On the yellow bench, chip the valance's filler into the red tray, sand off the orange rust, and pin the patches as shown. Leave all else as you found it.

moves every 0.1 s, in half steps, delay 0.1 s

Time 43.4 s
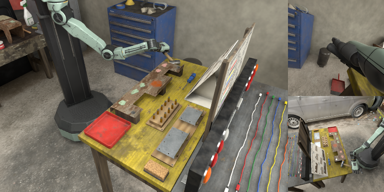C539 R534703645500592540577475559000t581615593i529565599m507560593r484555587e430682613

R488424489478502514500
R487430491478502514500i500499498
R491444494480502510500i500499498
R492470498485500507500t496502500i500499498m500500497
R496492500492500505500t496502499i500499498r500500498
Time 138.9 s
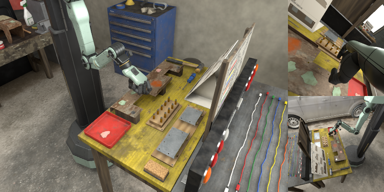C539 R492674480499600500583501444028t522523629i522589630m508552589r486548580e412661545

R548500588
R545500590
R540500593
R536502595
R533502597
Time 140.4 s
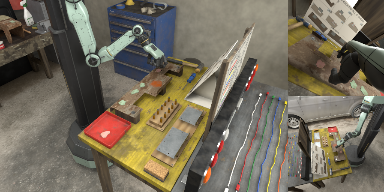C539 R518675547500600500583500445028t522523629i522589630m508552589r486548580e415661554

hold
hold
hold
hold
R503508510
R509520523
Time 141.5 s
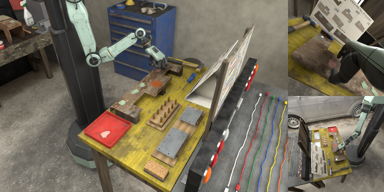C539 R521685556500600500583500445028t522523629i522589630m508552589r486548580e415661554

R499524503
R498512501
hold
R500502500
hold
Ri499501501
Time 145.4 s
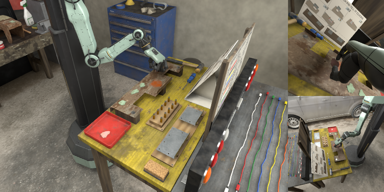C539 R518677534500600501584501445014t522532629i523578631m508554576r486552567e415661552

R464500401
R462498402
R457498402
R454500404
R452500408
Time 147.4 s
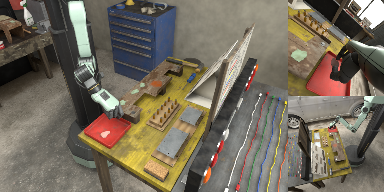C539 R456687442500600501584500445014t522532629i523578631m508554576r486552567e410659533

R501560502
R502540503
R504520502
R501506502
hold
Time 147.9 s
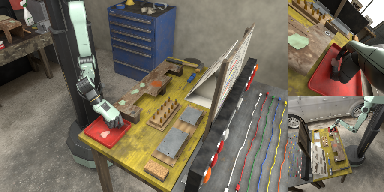C539 R455701442500600501583500445014t522532629i523578631m508554576r486552567e409660536

hold
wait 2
Rt500502499i501497499
Rt499500500i500499500
Rt500499500i500501500
hold
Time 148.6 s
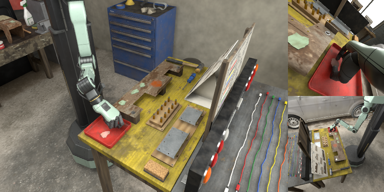C539 R455701442500600500583500445014t522532629i523578631m508554576r486552567e409660536

Rt501498500i500502500
Rt500496500i499505500m500499506r500498505
Ri499505500m500498509r500496508
Rm500499510r500497508
Rm500500507r500499507
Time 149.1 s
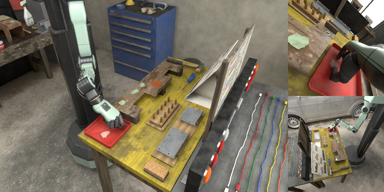C539 R455701442500600500583500445020t522528629i523583631m508553581r486550572e409660536

Rm500500505
Rr500500503
hold
Rm500500501
hold
Rt500500499
R500490500i500501499
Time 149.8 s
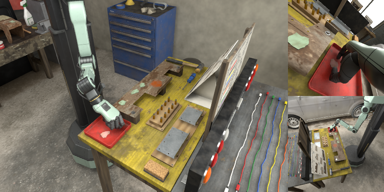C539 R455701442500600500583500445021t522528629i522584631m508552589r486548579e409660536

R500474500
R500452500t500498500i500503499
R502428499i500502500
R505414504500500500500t500497500i500503500
R509410516t500497500
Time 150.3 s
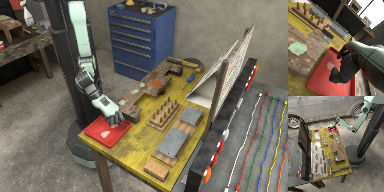C539 R455691442500600500583500445024t522526628i522587630m508552590r486548579e409659534

R520428539i500502500
R535460565
R546486584
R549498589
R549500589
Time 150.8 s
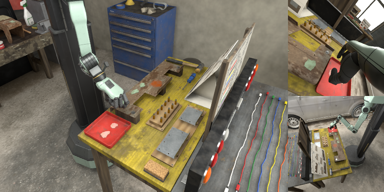C539 R463675455500600499583500445028t522523628i522589630m508552590r486548579e410660539

R549500589
R548502588
R546502589
R549500589
R549500589
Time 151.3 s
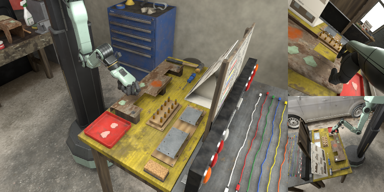C539 R477675480499600499583500445028t522523628i522589630m508552590r486548579e405661553

R545500582
R541500575
R533500562
R522500543
R514500524
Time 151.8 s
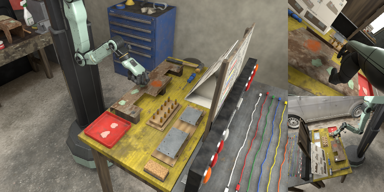C539 R489675502500600499583500445028t522523628i522589630m508552590r486548579e399661557

hold
hold
hold
hold
hold
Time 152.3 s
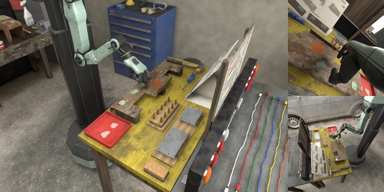C539 R490675505500600500583500445028t522523628i522589630m508552590r486548579e399661556

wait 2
R503510510500496500500
R506520522500488500500
R510530533500482500500
R513536539500478500500
R509540532500482500500
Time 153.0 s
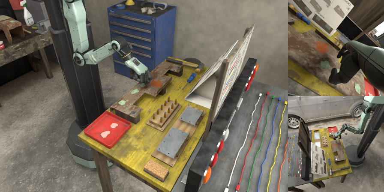C539 R492679509500600500588500452028t522523628i522589630m508552590r486548579e396661558

R507536519499490498500
R502532508
R499524503
R498514501502500499500
R500504500
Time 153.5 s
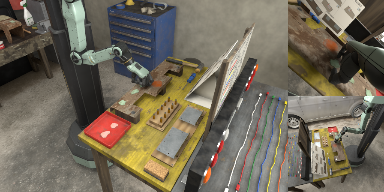C539 R493689514500600499592500460028t522523628i522589630m508552590r486548579e392660560

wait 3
R500502500
hold
hold
Ri499501500
Ri499501501
hold
hold
Rt500503500i500497500
Rt500505500i500495500
hold
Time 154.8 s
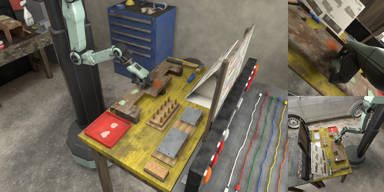C539 R493689514500600500592500460027t522524628i522589630m508552590r486548579e391660560

Rt500504500i500495500
Ri500496500
Rt500502500i500496500
Rt500502500i500496500
Rt500503500i500496501
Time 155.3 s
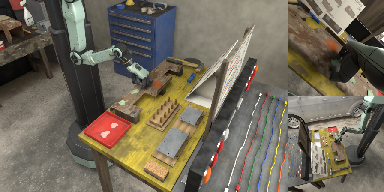C539 R493690514500600500592500460018t522530629i523582630m508552590r486548579e391660560

Rt500503500i500496501
Rt500500499i500499500
Rt500502498i500497498m500500497r500500498
Rt501504498i501496498m500499496r500500496
R500498500
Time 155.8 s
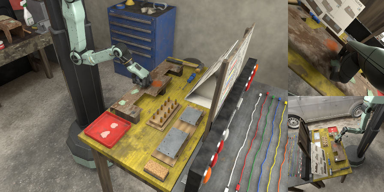C539 R493689514500600500592500460016t522530628i523580630m508552589r486548579e392660560

R500490500t500505499i501495499m500500496r500500497
R500482500i501494498m500500496r500500497
R500478500m500500496r500500497
R502474499m500500496r500501497
R502472499m500500496r500501497
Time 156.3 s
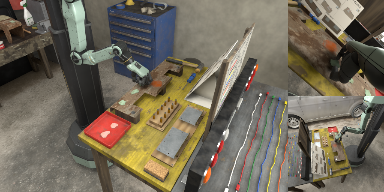C539 R493686514500600500592500460015t523531629i523580631m508552582r486549573e392660559

R500476500
Rm500501497r500501497
hold
hold
R513488490m500501498r500502499
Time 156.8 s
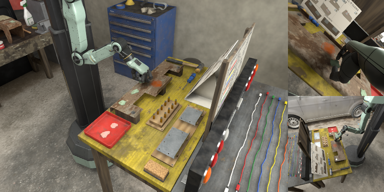C539 R493682514500600500592500460015t523531629i523580631m508553577r486550569e394660558

R525478476
R528480452500508500500
R523486427500516500500
R514490409500518500500
R503494401500516500500
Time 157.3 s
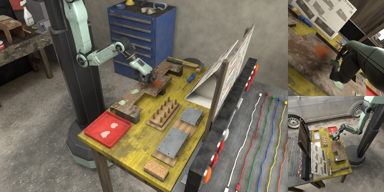C539 R499678504500600500589500454016t523531629i523580631m508554575r486552568e405661553

R481496403498514501500
R459498406498510501500
R441500414497506499500
R429502421
R427502425
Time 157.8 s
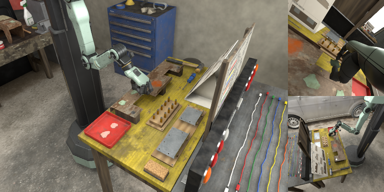C539 R491677477500600501583500445016t523531629i523580631m508554575r486552568e412661545

R428502424
R430502423
R429502421
R427502422
R428502424
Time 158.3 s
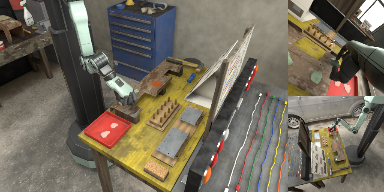C539 R471678456501600500583499445016t523531629i523580631m508554575r486552568e411660538

R428506424
R433516428
R451546447
R470572469
R488582486
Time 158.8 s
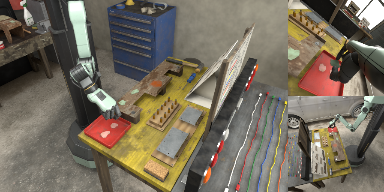C539 R453683436501600500583499445016t523531629i523580631m508554575r486552568e410658527

R499576498
R502560503
R502540503
R501520502
hold
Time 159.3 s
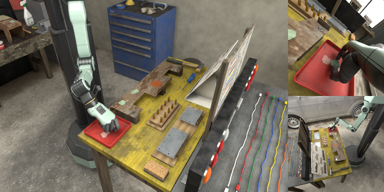C539 R451701434500600500583500445016t523531629i523580631m508554575r486552568e409658530

hold
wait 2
Rt500503498i501496498
Rt500501499i500499499
Rt500499500i500501500
hold
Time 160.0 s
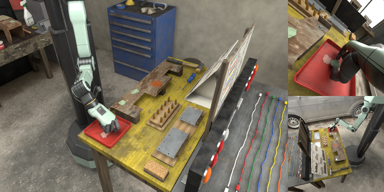C539 R451701435500600500583500445016t523531629i524580630m508554575r486552568e409659531

Rt500498500i500501500
Rt500497500i499504500m500499505r500498504
Rt500496500i499505500m500498508r500499506
Rm500499510r500499506
Rm500500507r500499506
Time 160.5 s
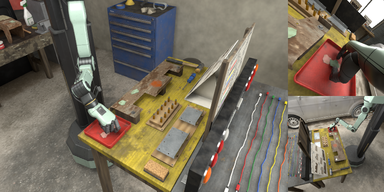C539 R451701435500600500583500445021t522528629i523584630m508552580r486551571e409659531

Rm500501506r500498505
Rr500498505
hold
Rm500500501
hold
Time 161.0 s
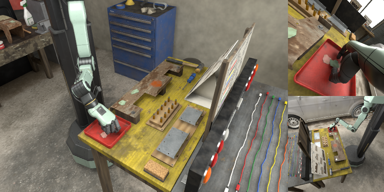C539 R451701435500600500583500445023t522526629i522586631m508553589r487548580e409659531

hold
R500482500i500501500
R500460500t500499500i500502500
R500438500
R501422502
R506412510t500498500i500502500
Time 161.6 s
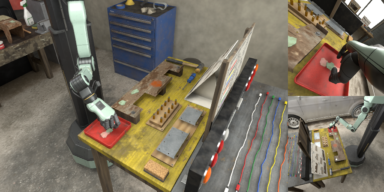C539 R451691435500600499583499445025t522526629i522587631m508553589r487548580e409658530

R514414524
R527444551503500501500
R541476578
R548492590
R546498591
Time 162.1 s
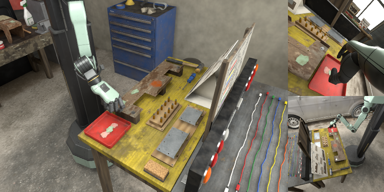C539 R458675448500600499583500444028t522524629i522589631m508553589r487548580e410659532

R545502590
R546502589
R547500590
R547500589
R542500580
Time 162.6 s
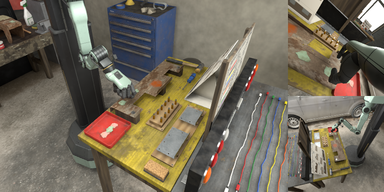C539 R471675474499600499583500444028t522524629i522589631m508553589r487548580e407661549

R537500569
R527500551
R517500534
R509502516
R503500505
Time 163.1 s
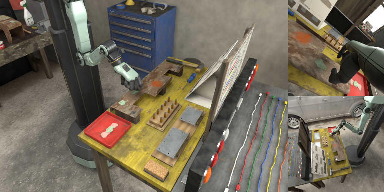C539 R479675488500600500583500445028t522524629i522589631m508553589r487548580e402661556

hold
R499500498
hold
hold
hold
R502504503500506500500
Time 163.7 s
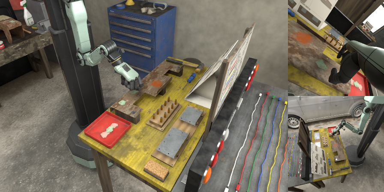C539 R479675489500600500583500445028t522524629i522589631m508553589r487548580e401661557

R503508510500514500500t500499500
R502512515500522500500
R502516520500530500500
R506518522499534498500
R507520524500536500500
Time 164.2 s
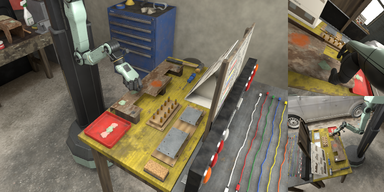C539 R480679492500600500570500429029t522523629i522589631m508553589r487548580e398661559

R506518522500536500500
R504518519500534500500
R505524516500526500500
R504528511500516500500
R501530506
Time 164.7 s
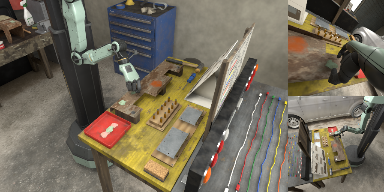C539 R481685497500600500546500411029t522523629i522589631m508553589r487548580e393660559

R499528503500502500500
R500516500
R500504500
Ri499501500
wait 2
Rt500503500i500497501
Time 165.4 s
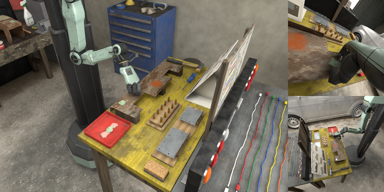C539 R481689498501600500544500410029t522523629i522589630m508553589r487548580e391660560

Rt500504500i501496501
Ri501495500
Rt500505499i501495500
Ri500495500
Ri500495500
Rt500502500i501495500
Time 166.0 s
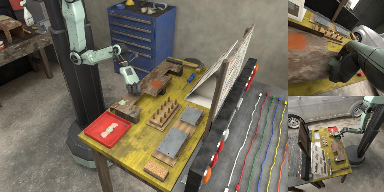C539 R481689498500600500544500410019t523529628i523582630m508553589r487548580e391660560

Rt500502500i501495500
Rt500503500i501495500
Rt500501500i499500500
Ri500498499m500500499r500500499
Rt500503499i500496498m500500496r500500496
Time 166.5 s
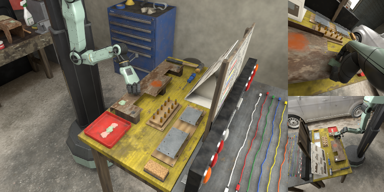C539 R481689498500600500544500410014t523531629i524577631m508553589r487548580e391660560

R500496500t500504498i501495497
R500490500t500505498i501493497m500500496r500500496
R500482500t500505499m500500496r500500497
R500478500t500503500i500497500m500500496r500500497
R500478500t499499502i499502503m500500506r500500505
